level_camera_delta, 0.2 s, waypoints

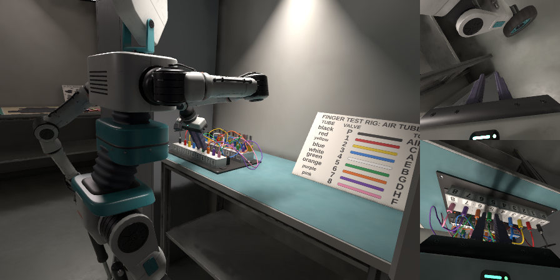R -24 279 1116, 32 82 47, -80 -3 60, 22. L -497 694 1165, 49 85 17, -82 52 -23, 30. Base. Camera 1207, 1 21 98, 100 -5 0

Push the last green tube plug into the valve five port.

R500498498500500500500 L500500500 B500500500
